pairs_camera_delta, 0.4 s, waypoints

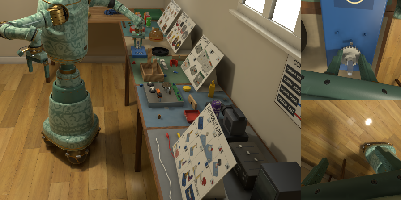R -596 -147 1670, -5 86 50, -86 -29 41, 110. L -107 -468 2678, -7 86 51, -100 -8 1, 37. Base. Camera 982, 6 -87 -50

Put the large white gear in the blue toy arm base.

R: position x=+1 y=+0 z=-1 rotation rx=+0.4 ry=-0.3 rz=-0.1 | L: position x=+3 y=-26 z=-23 rotation rx=+0.1 ry=-0.2 rz=+0.1 grip=+1 | base forward=+0 left=+0 turn_left=+0.0
